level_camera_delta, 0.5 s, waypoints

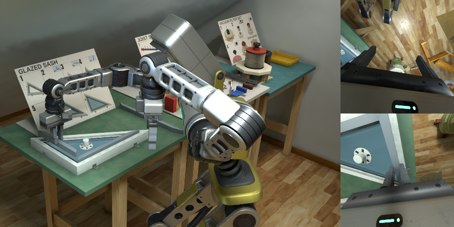R -379 822 1370, 0 100 -1, -64 0 -77, 15. L -21 587 1031, 0 100 0, 8 0 -100, 110. Base. Camera 906, 2 45 89, 100 -6 0

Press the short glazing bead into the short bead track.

R505515500501500500485 L500500500
